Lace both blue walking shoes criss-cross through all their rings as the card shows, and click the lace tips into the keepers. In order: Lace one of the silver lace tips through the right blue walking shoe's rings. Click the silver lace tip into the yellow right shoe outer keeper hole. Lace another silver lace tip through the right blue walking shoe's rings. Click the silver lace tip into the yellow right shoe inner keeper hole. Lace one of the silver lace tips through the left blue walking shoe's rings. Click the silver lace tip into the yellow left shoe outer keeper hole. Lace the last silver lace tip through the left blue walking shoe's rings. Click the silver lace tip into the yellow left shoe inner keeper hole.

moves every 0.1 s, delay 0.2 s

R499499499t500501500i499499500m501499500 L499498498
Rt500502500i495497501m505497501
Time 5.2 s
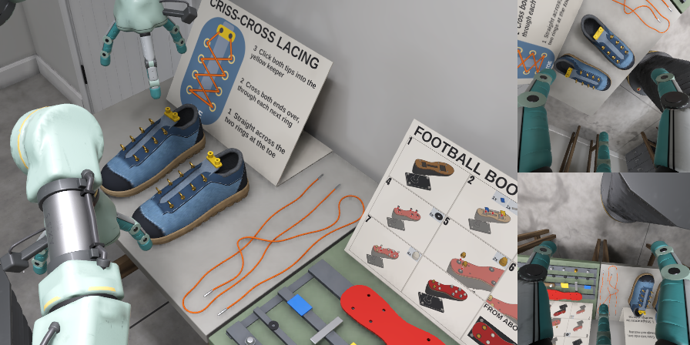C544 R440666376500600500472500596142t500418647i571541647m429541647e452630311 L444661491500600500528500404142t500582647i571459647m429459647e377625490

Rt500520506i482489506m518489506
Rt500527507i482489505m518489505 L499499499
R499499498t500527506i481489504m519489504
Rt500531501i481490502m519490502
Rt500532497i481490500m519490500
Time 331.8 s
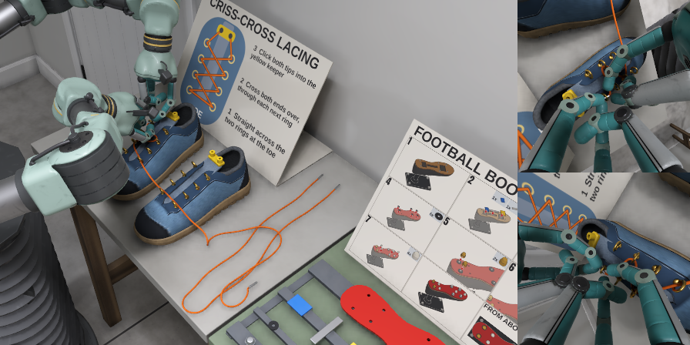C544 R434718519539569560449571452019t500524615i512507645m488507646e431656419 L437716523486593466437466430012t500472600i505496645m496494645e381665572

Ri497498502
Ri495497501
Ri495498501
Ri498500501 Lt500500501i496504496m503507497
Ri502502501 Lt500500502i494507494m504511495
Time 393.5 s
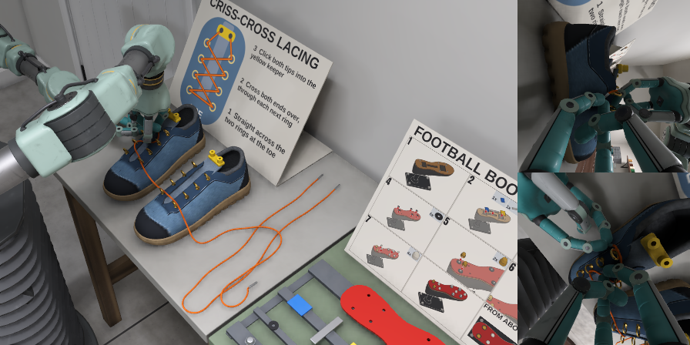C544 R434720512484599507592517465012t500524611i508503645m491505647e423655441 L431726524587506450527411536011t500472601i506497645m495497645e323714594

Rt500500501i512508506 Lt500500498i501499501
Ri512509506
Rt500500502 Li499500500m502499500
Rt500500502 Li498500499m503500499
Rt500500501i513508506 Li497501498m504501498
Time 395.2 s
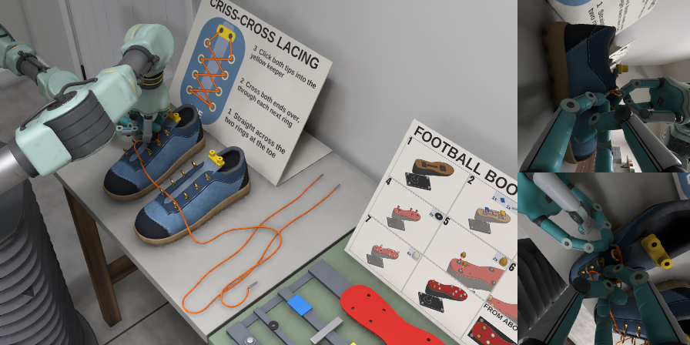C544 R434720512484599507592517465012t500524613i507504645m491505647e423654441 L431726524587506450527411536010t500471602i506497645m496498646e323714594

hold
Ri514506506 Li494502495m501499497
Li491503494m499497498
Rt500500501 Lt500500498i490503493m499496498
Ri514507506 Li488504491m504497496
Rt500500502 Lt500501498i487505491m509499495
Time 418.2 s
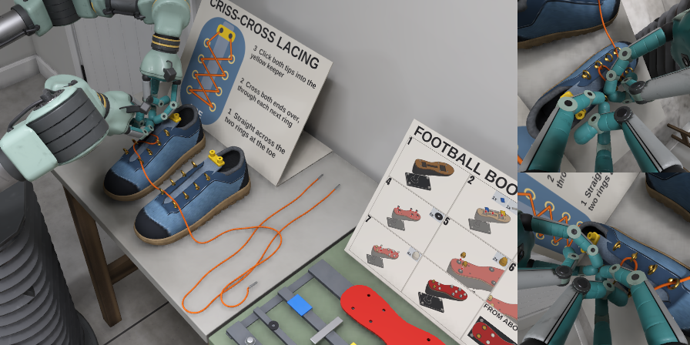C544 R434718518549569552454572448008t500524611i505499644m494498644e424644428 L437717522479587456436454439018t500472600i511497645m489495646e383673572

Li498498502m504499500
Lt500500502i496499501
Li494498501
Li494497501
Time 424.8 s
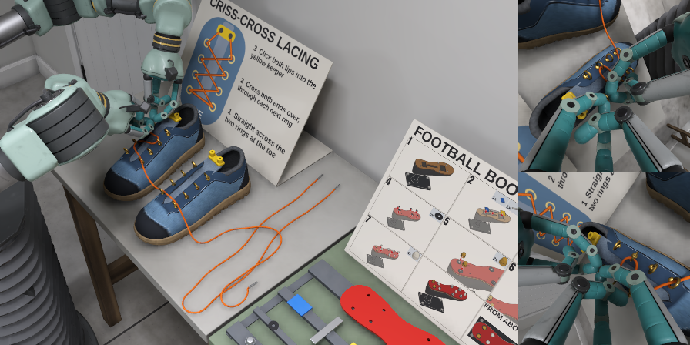C544 R434717518549569553454572448008t500524611i505499644m494498644e423643427 L438716523479587456436454439010t500472601i505499644m495498644e384672571

Rt500500502i509505503m491505503
Rt500499500i511506503m489506503 L499499498
R500498499t500500499
Ri508505502m493505502
Ri500503501m500503501
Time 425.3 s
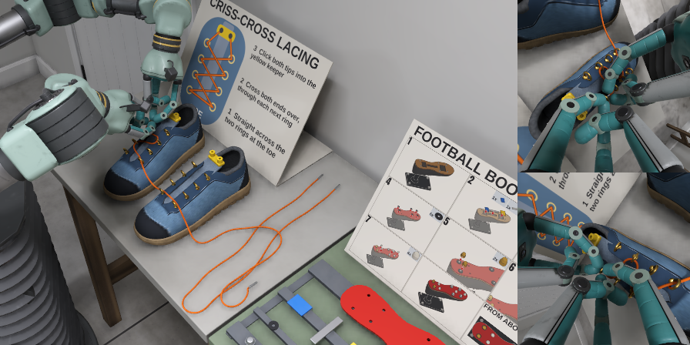C544 R434717518549569553454572448017t500524611i512503646m487502646e423643427 L438717522479587456436454439010t500472601i505498644m495497645e384672571

Ri497502500m503502500
Rt500500501m504501499
Rt500500502
hold
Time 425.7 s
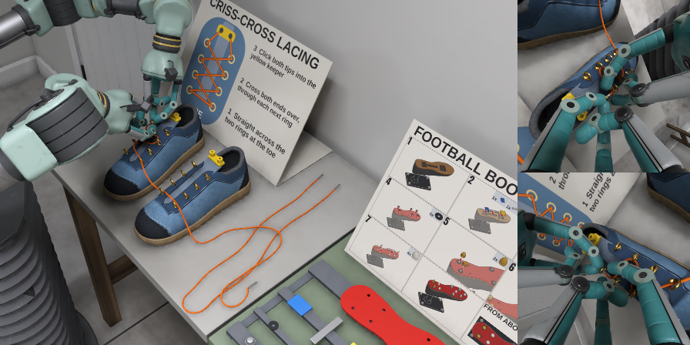C544 R434717518549569553454572448022t500524610i514506647m485506647e423643427 L438717522479587456436454439010t500472600i505498644m495497645e384672571

Rt500500502i499500500m501500500
Rt500500503
hold
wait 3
R499499499
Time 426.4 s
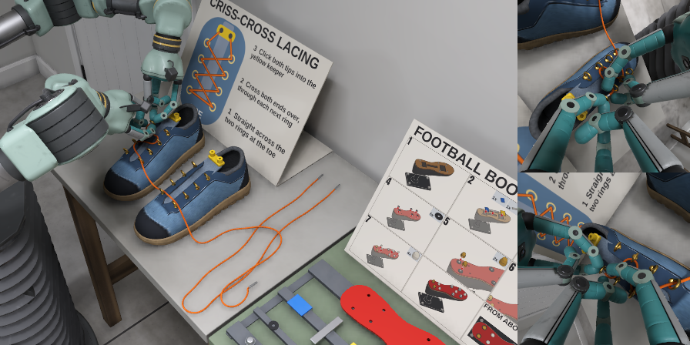C544 R434717518549569553454572448019t500524615i512507647m488506647e423643427 L438717522479587456436454439010t500472601i505498644m495497645e384672571

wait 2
R496497496 L499498498500500499500
R493494493 L499498498502500498500
R488490488 L498498499506499494500
R484488485 L498497499510498490500
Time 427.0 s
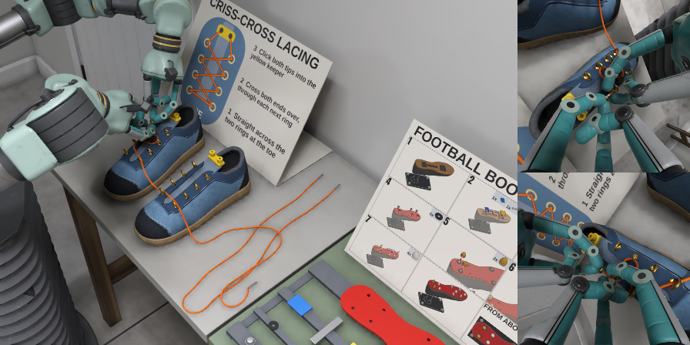C544 R434717518549569553454572448019t500524615i512507647m488506647e423643427 L438716522479587456436454439010t500472600i505498644m495497645e384672571

R481489481e496487491 L497496499513497486500
R481492480500499500500e496488490 L497496499514497484500
R486495480498495500500 L497496498515497484500
R492497483496490501500 L497496498515497484500
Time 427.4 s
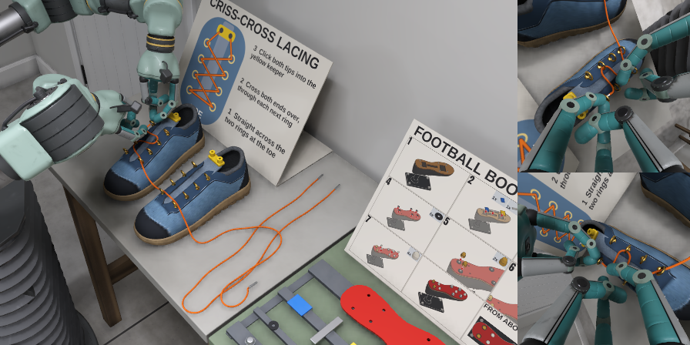C544 R430714514549569553454572448018t500524615i512507647m488506647e422640425 L438716522488592464433466434010t500472601i505498644m495497645e381671573

R499496485494485501500 L497496497515497484500
R503494487493482501500 L497496497515497484500
R505493488492480501500 L497495497515497484500
R505492489492480501500 L497495498514497484500
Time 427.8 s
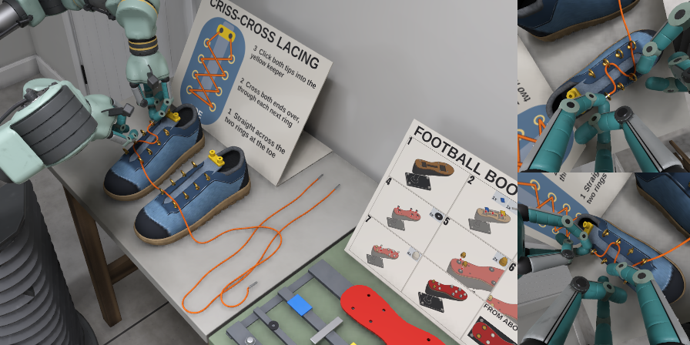C544 R426713508544571554459570442019t500524615i512507647m488506647e422637419 L437716523507598480431490428010t500472600i505498644m495497645e378668576

R505492490492479501500e497491479 L497495498513496484500
R505492490492479501500 L497495499512495485500
R505492490492479501500 L496495501509493488500
R505492490492479501500 L495495504506492491500
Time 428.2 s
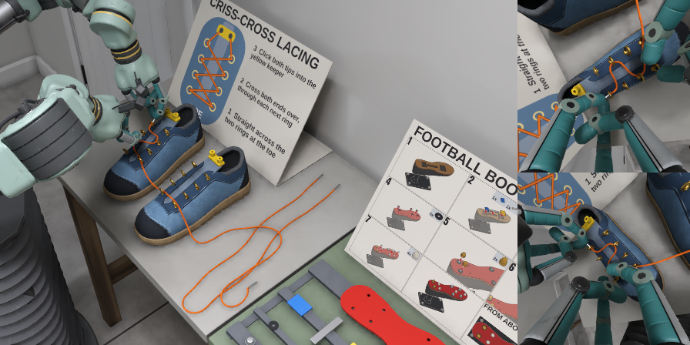C544 R428711505531577556473563427019t500524615i512507647m488506647e422635410 L437715523526597497434515426010t500472600i505498644m495497644e376664577

R506492491492480501500 L494496506503490494500
R505492491492479501500 L493497507501489495500
R504493491492479502500 L494496507500489496500
R504493490492479502500 L494494506499490497500
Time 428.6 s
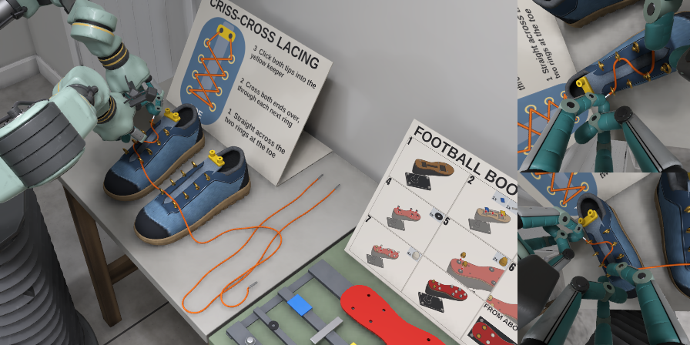C544 R429709502517583554491556418019t500524615i512507647m488506647e421633405 L436714524537593507444529422010t500472600i505498644m495497645e374662577

R504493491492479501500 L496490504499492499500
R504493490492479501500 L497486501
R504493491492479501500 L499482500501496501500
R504493491492479501500 L500480502503496502500
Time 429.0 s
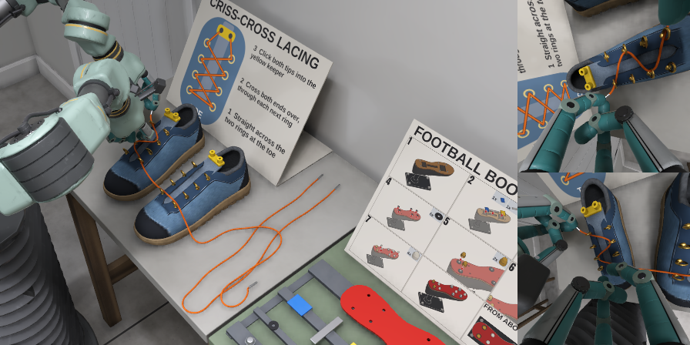C544 R431707499503588548510548413019t500524615i512507647m488506647e424637402 L435712527539591511454530416010t500472600i505498644m495497645e373662578

R504493491492478501500 L502480504504495503500
R504493491492479501500 L502482504504495504500
R503494492493481501500 L502487503
R502494493495485501500 L501493501502498501500
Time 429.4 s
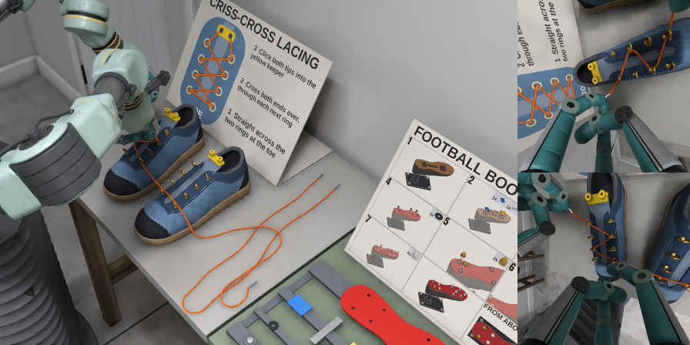C544 R432706496491592539530540413018t500524615i512507647m488506647e426640404 L435707528537592515458531415010t500472601i505498644m495497645e373657576

R501496495497490501500
L499498499
hold
R499499499
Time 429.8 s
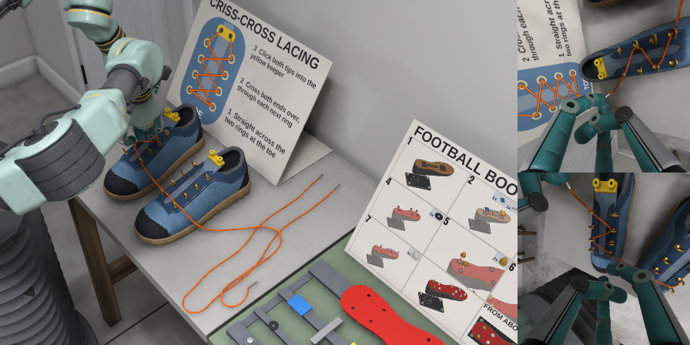C544 R433704493484594531545535418019t500524615i512507647m488506647e426641407 L436704529534592518460532414010t500472600i505498644m495497645e374654574

hold
hold
hold
hold
hold
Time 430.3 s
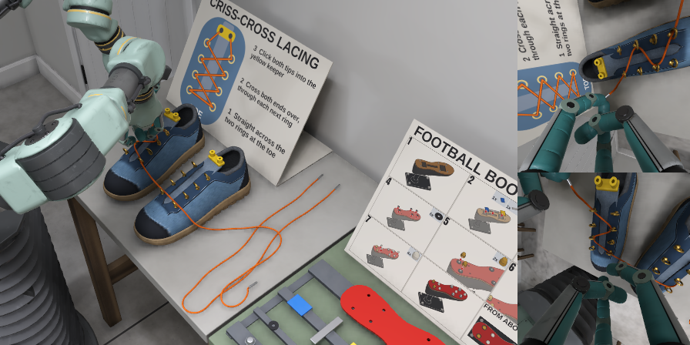C544 R433704493483594530547535419019t500524615i512507647m488506647e426641407 L436704529534592519460532414010t500472600i505498644m495497645e374654574

hold
hold
R499498496 L500495501501499501500
R498499492 L501490503503497502500
R498499489 L503482506505494503500
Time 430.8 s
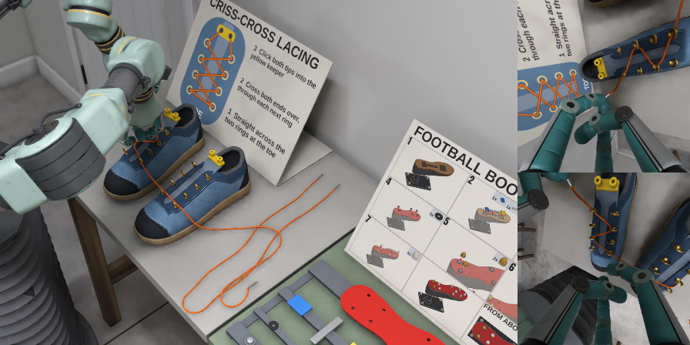C544 R433704493483594530547535419018t500524615i512507647m488506647e426641407 L436704529534592519460532414010t500472600i505498644m495497645e374654574

R498499489 L504476508507492504500
R498498491 L505471509508491505500
L505469510509491505500
L506469510509490505500
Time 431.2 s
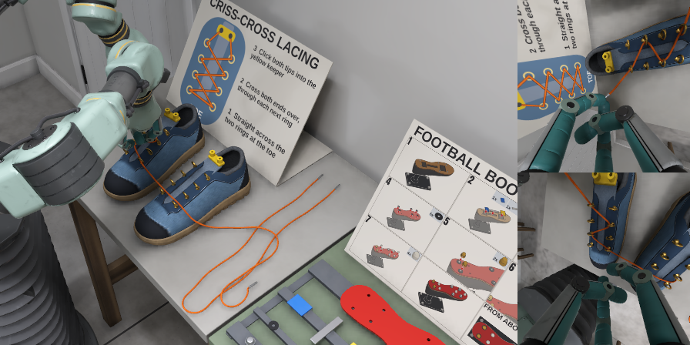C544 R433704491483594530547535419019t500524615i512507647m488506647e426641405 L436699531530592524464535414010t500472600i505498644m495497645e375649571

L506469511509490505500
L506469511509490505500
L506469511509491505500
L505469511508493504500
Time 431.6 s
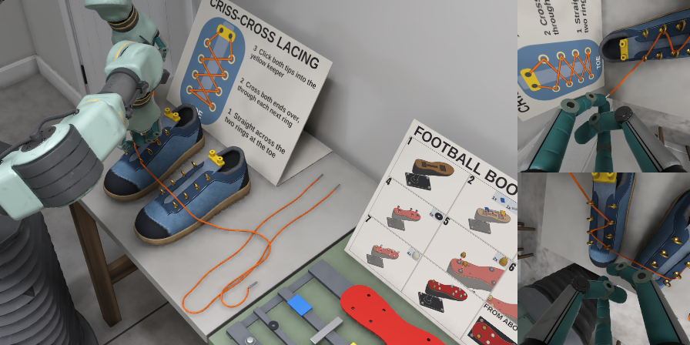C544 R433704490483594530547535419018t500524615i512507647m488506647e426641404 L439689536520590538472542414010t500472600i505498644m495497644e376639563

L504469511506495502500
L504469512503497501500
L504469513
L504470513501499500500
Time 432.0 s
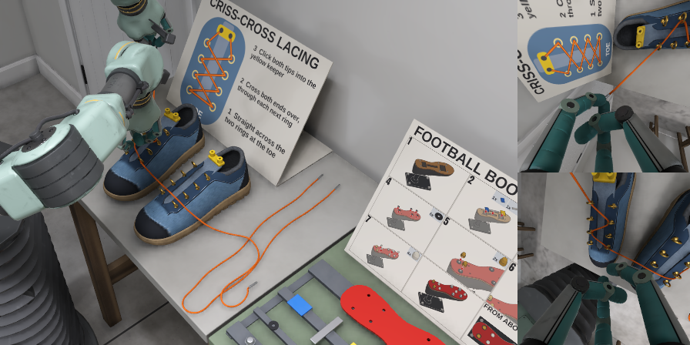C544 R433704490483594530547535419019t500524615i512507647m488506647e426641404 L440680539513588546476548415010t500472600i505498644m495497644e376631555

L503471512
L503473511
L502476509
L502481507
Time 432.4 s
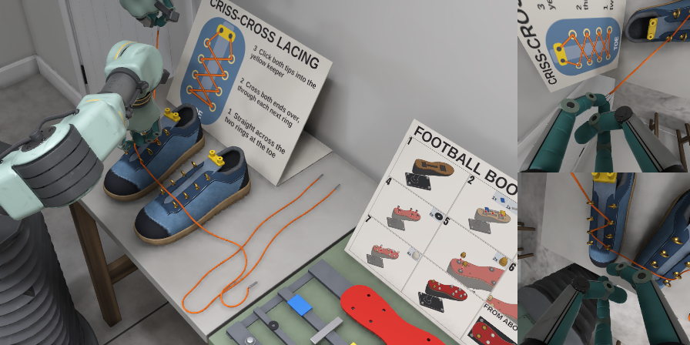C544 R433704490483594530547535419019t500524615i512507647m488506647e426641404 L442669544512587547477549416010t500472601i505498644m495497644e374626552

L501486505
hold
L499495501
hold
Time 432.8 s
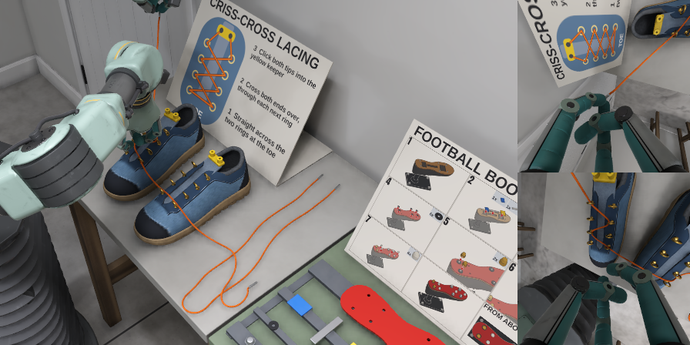C544 R433704490483594530547535419019t500524615i512507647m488506647e426641404 L443664546512587547477549416010t500472600i505498644m495497644e373623549

hold
hold
hold
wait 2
Rt500499501
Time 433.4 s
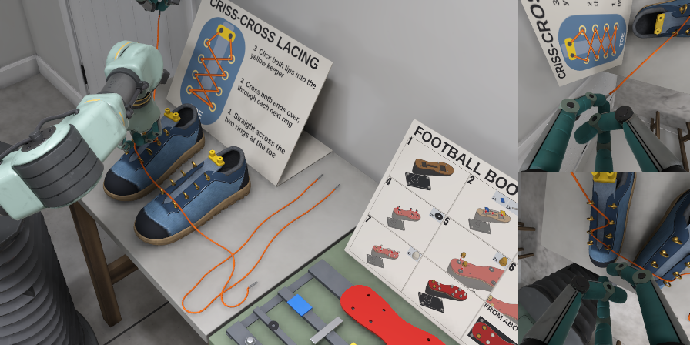C544 R433704490483594530547535419019t500524615i512507647m488506647e426641404 L443663547512587547477549416010t500472601i505498644m495497644e373623549

Rt500486517
Rt500480522
Rt500482517
Rt500481512
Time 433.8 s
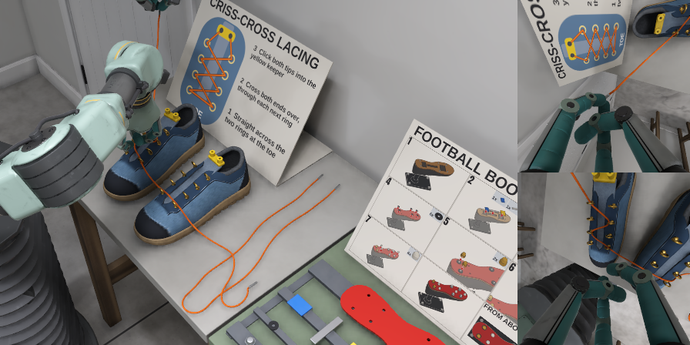C544 R433704490483594530547535419018t500523616i512507647m488506647e426641404 L443663547512587547477549416010t500472600i505498644m495497644e373623549

Rt500481509
Rt500484506
Rt500493500
Rt500498498
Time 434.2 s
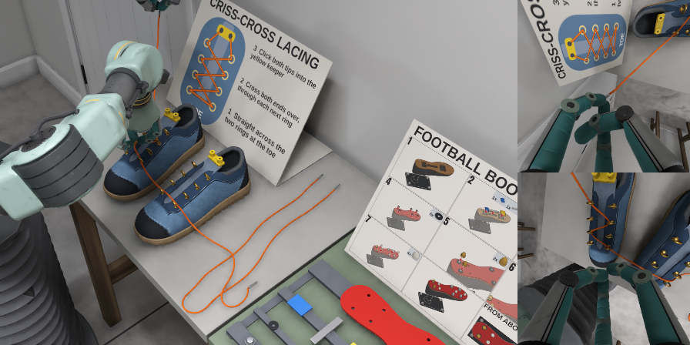C544 R433704490483594530547535419003t500499640i512506647m488506647e426641404 L443663547512587547477549416010t500472600i505498644m495497644e373623549

Rt500495503
hold
hold
hold
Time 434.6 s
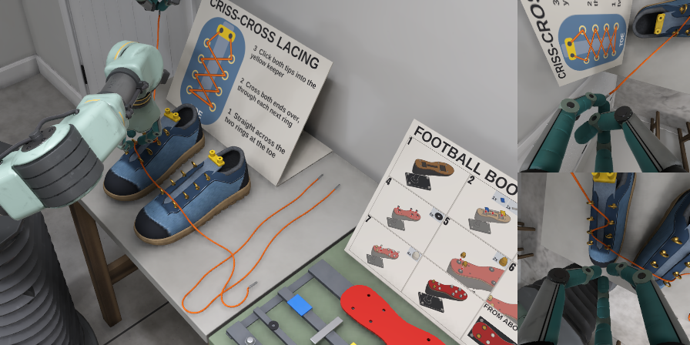C544 R433704490483594530547535419011t500487643i512507647m488506647e426641404 L443663547512587547477549416010t500472600i505498644m495497644e373623549

hold
R499498501500497498500 L499497502
R499497504501494496500 L498495506
R498495508502487492500 L496492513
R497493511503481488500 L494489519e496502508
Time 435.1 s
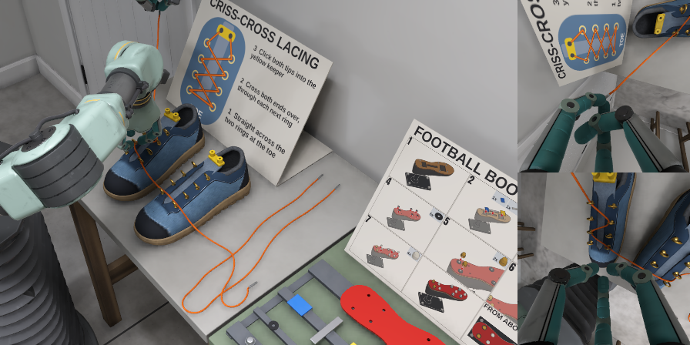C544 R433704490483594530547535419014t500483646i512507647m488506647e426641404 L443663547512587547477549416010t500472600i505498644m495497644e373623549

R497492513504476486500 L493487523
R497492514504473484500 L492486525
R498492515503472484500 L491486526499500500500
R498491516502471483500e494492517 L490489525499500501500
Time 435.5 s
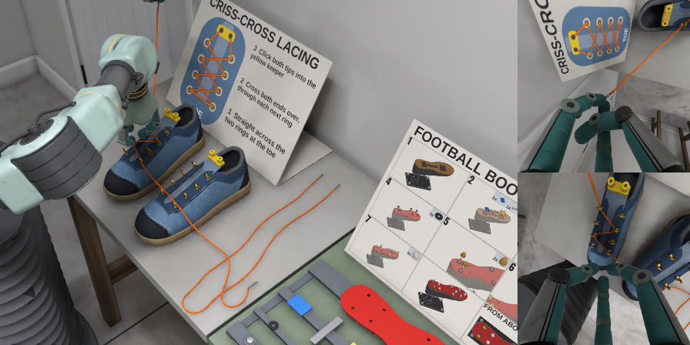C544 R432702493488595530565530430014t500483646i512507647m488506647e425639407 L442660552512587547477549416010t500472601i505498644m495497644e371622551

R499491517502471483500e493492518 L484497523497501502500
R498490518501471483500 L478509520494502504500
R499491518501472484500 L473522514490504507500
R499491519500472484500 L471533507485506510500
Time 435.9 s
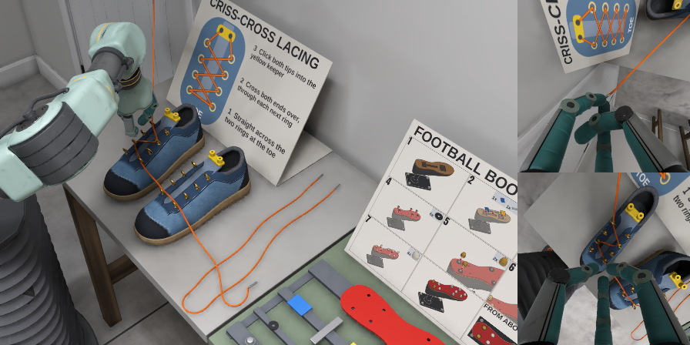C544 R432700498496595530589517457014t500483646i512507647m488506647e423637412 L439657561512588546477547415010t500472600i505498644m495497644e367622555

R499491519499472484500 L473540498482507511500
R499491519499471483500 L477544490479508512500
R499491518498471483500 L483544482479508512500
R500492518498471483500 L489543475478508512500
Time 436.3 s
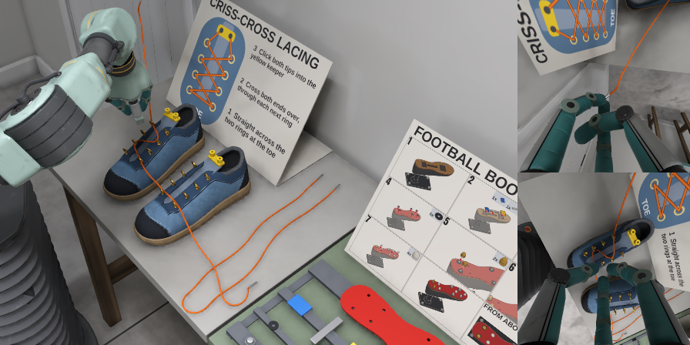C544 R433697505504595530599499488014t500483646i512507647m488506647e421635418 L430667565505595532468532411010t500472600i505498644m495497644e361627565

R500493517497472484500 L495542469478508511500
R500494517496472484500 L501540466478508510500
R499495516495472484500 L507536463478508508500
R500495516495472483500 L511533461479508508500
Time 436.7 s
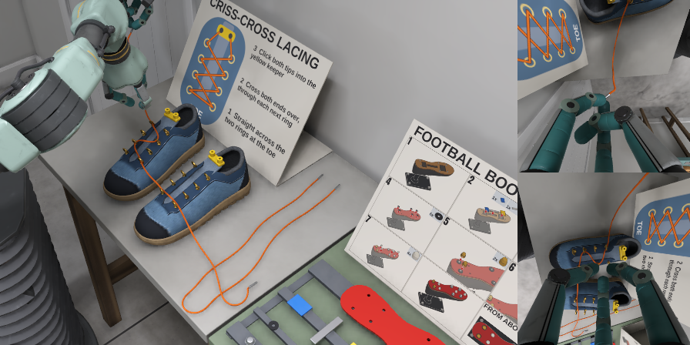C544 R433695511512595530597483518014t500483646i512507647m488506647e418633424 L426680559495599511458508410010t500472600i505498644m495497644e363636572

R500496515494473484500 L516528458479508507500
R500497515494474485500 L521524457480507506500
R500498513495479488500 L525518457483506505500
R500499510497485491500 L526513460486504503500
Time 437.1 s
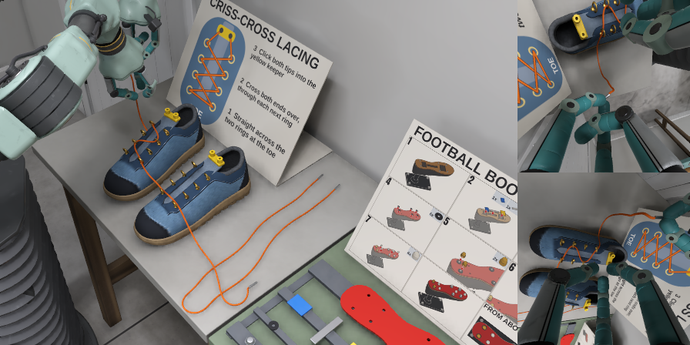C544 R434694517521593529579467552014t500483646i512507647m488506647e415632430 L428694544483598485449479416010t500472600i505498644m495497644e371646573

R500499506498491495500 L522508467491503502500
R499499502 L515504475
R498499500500499499500 L508501486
L503500493499500500500
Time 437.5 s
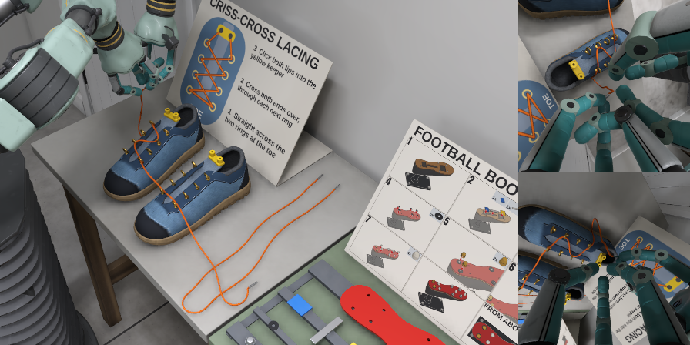C544 R434694521525592529563462567014t500483646i512507647m488506647e413631434 L436699532478593471446463424010t500472601i505498644m495497644e382653566

hold
hold
hold
hold
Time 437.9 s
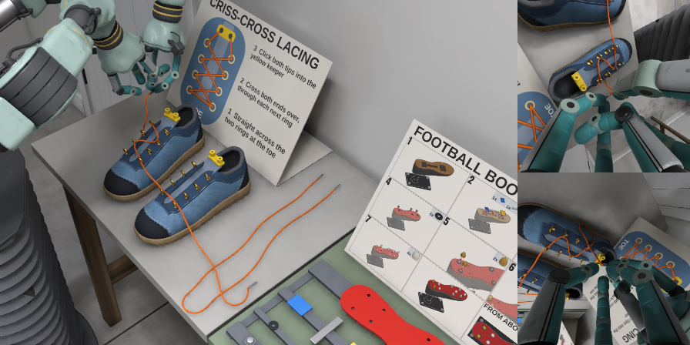C544 R434694522526592529561461569014t500483646i512507647m488506647e413631435 L439700527477592468446461426010t500472600i505498644m495497644e385654563

hold
hold
hold
hold
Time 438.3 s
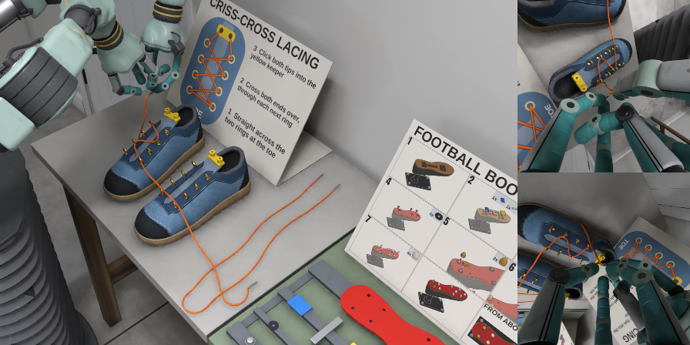C544 R434694522526592529561461569014t500483646i512507647m488506647e413631434 L439700527477592468446460426010t500472600i505498644m495497644e385654563

hold
hold
hold
hold
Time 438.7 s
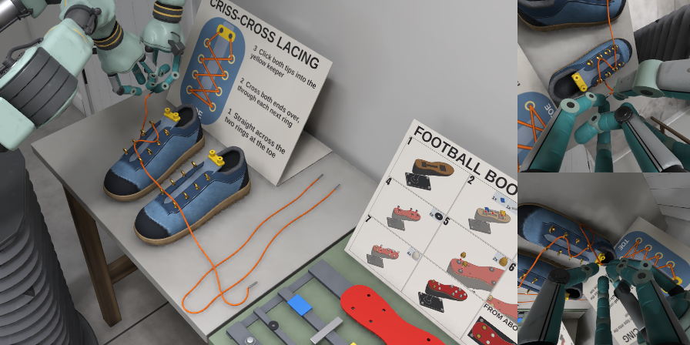C544 R434694522526592529561461569014t500483646i512507647m488506647e413631434 L439700527477592468446460426010t500472600i505498644m495497644e385654563

hold
R501503499499498500500
R502508499499496500500
R503514500498495500500
R503517500498495500500
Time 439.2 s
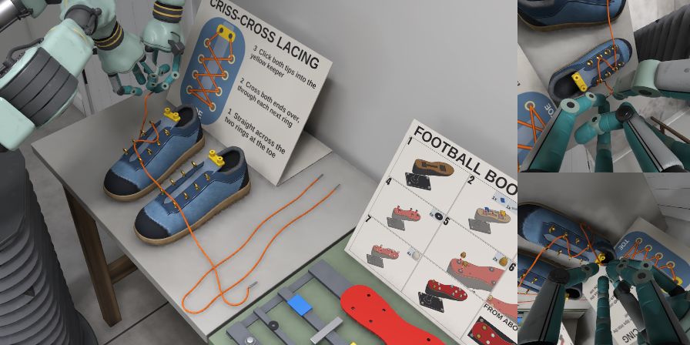C544 R434694522526592529561461569014t500483646i512507647m488506647e413632435 L439700527477592468446460426010t500472600i505498644m495497644e385654563

R502515500499496500500
R501510500
hold
hold
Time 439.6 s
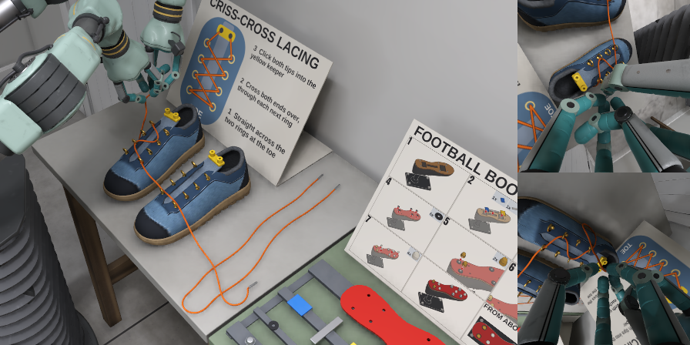C544 R435700522524593529557463573014t500483646i512507647m488506647e415635436 L439700527477592468446460426010t500472600i505498644m495497644e385654563

hold
hold
R499500499
hold
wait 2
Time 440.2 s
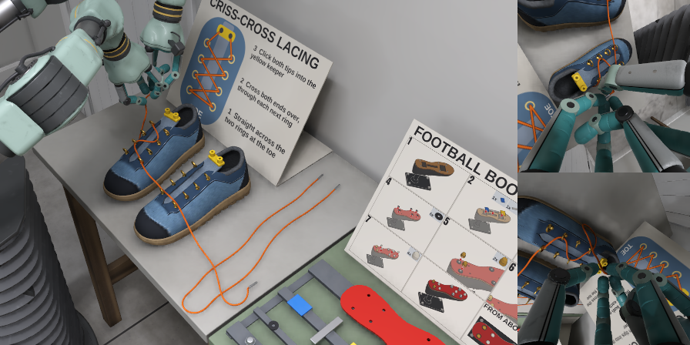C544 R435701522523593529557463574014t500483646i512507647m488506647e416636436 L439700527477592468446460426010t500472600i505498644m495497644e385654563

R499498498
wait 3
Ri492496497m509496497
Ri490495496m510495496
hold
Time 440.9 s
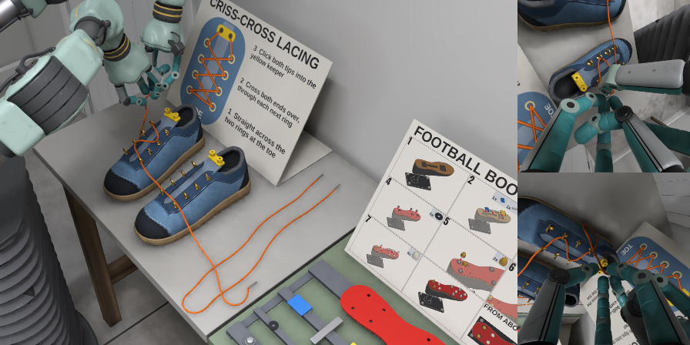C544 R435701522523593529557463574014t500483646i512507647m488506647e416636436 L439700527477592468446460426010t500472600i505498644m495497644e385654563

Ri493496496m506497497
Ri489494493m510495494
Ri485493491m514494492
Ri484494490m515495491
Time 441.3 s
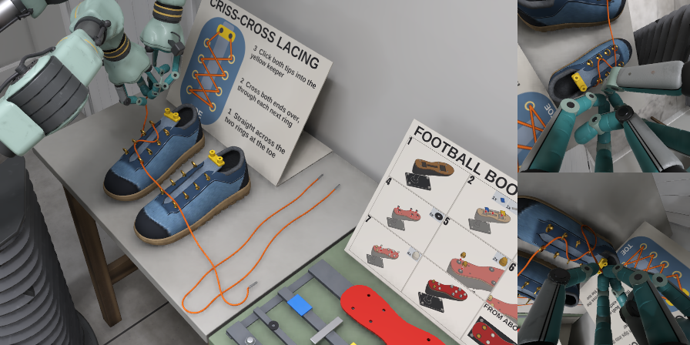C544 R435701522524593529557463574005t500483646i507503645m493503645e416636436 L439700527477592468446460426010t500472600i505498644m495498644e385654563

Ri483495489m516497490
Ri482497489m518498490
Ri481498489m519500489
Ri480500488m520501488
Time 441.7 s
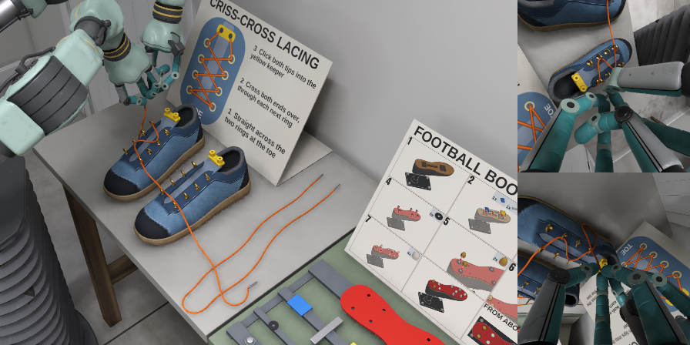C544 R436701522524593529557463574003t500483646i506501645m495500644e416636436 L439700527477592468446460426010t500472600i505498644m495498644e385654563

Ri480501488m518501490
Ri479501488m508500496
Ri488499493m504499498
Ri495500497m500501500
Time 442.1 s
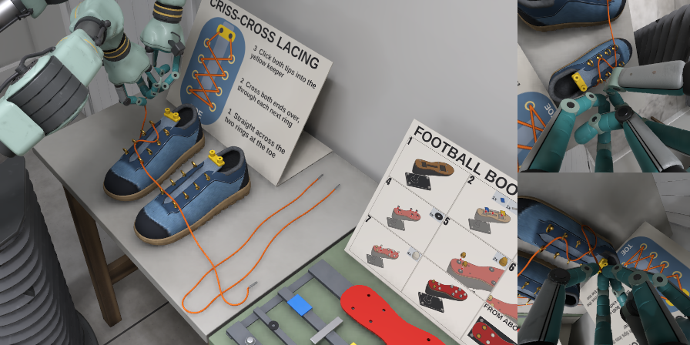C544 R435701522523593529557463574003t500483646i506503645m495502644e416636436 L439700527477592468446460426010t500472600i505498644m495498644e385654563

Ri508506501m492506501
Ri507505500m492506501
Ri508505500m491506501
Ri506502501m497502501
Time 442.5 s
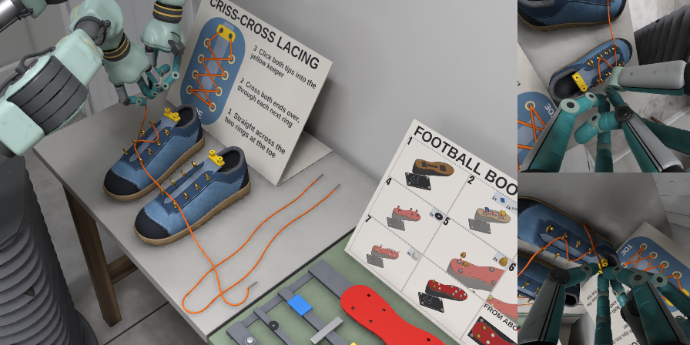C544 R435701522523593529557463574006t500483646i506504644m493504645e416636436 L439700527477592468446460426010t500472601i505497644m495498644e385654563

Ri502499502m501499501
Ri500498502
Ri498498501
Rm502499500
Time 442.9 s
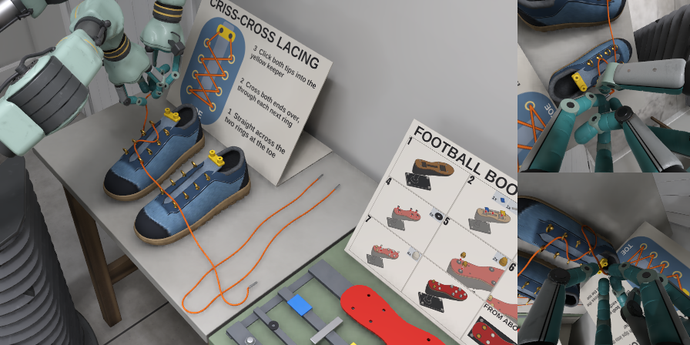C544 R435701522523593529557463574017t500483646i513509645m485509646e416636436 L439700527477592468446460426010t500472600i505498644m495498644e385654563

hold
hold
hold
R499499499
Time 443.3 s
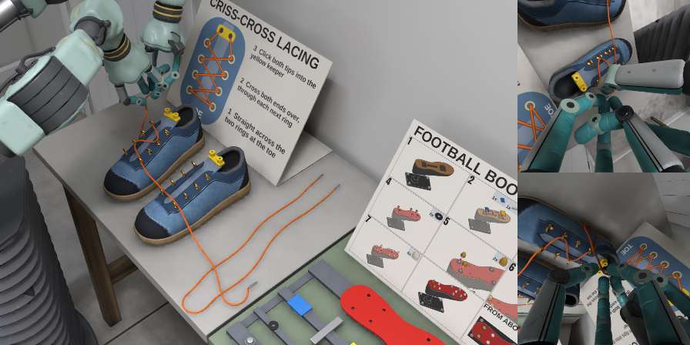C544 R435701522523593529557463574014t500483647i512507646m488507646e416636436 L439700527477592468446460426010t500472600i505498644m495498644e385654563

R499500499
hold
hold
hold
hold
